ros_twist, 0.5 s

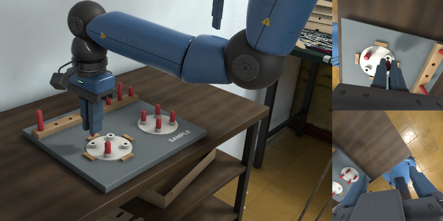R 525 83 239, 0 0 -100, 0 -100 0, 94. L 373 486 76, 0 0 -100, 86 50 0, 11. Base. Camera -366 613 493, 83 -33 -45, -34 -94 5

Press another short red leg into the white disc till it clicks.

right_twist: {linear: {x: 0.000, y: 0.000, z: 0.000}, angular: {x: 0.00, y: 0.00, z: 0.00}}
right_gripper: {position: 0.094}
left_twist: {linear: {x: 0.001, y: 0.000, z: -0.037}, angular: {x: 0.00, y: 0.00, z: 0.00}}
left_gripper: {position: 0.000}
cmd_vel: {linear: {x: 0.000, y: 0.000}, angular: {z: 0.000}}
